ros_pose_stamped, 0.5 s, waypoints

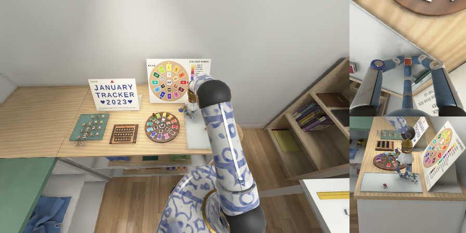R 523 278 22, 0 -1 -100, 88 48 -1, 19, tips 0 -17 147, 15 10 147, -15 8 147. Base. Camera 6 179 746, 52 22 -82, 39 -92 0
pose: {position: {x: 0.5231, y: 0.2780, z: 0.0215}, orientation: {x: 0.511, y: 0.860, z: -0.004, w: 0.000}}
gripper: {position: 0.0189}
thumb: {thumb_x: 0.0000, thumb_y: -0.0174, thumb_z: 0.1465}
index: {index_x: 0.0154, index_y: 0.0095, index_z: 0.1465}
middle: {middle_x: -0.0147, middle_y: 0.0083, middle_z: 0.1465}
base: {forward: 0.0000, left: 0.0000, turn_left: 0.000}

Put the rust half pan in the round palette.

pose: {position: {x: 0.5232, y: 0.2781, z: 0.0322}, orientation: {x: 0.511, y: 0.860, z: -0.004, w: 0.000}}
gripper: {position: 0.0000}
thumb: {thumb_x: 0.0000, thumb_y: -0.0115, thumb_z: 0.1439}
index: {index_x: 0.0086, index_y: 0.0048, index_z: 0.1432}
middle: {middle_x: -0.0088, middle_y: 0.0053, middle_z: 0.1438}
base: {forward: 0.0001, left: 0.0003, turn_left: 0.000}
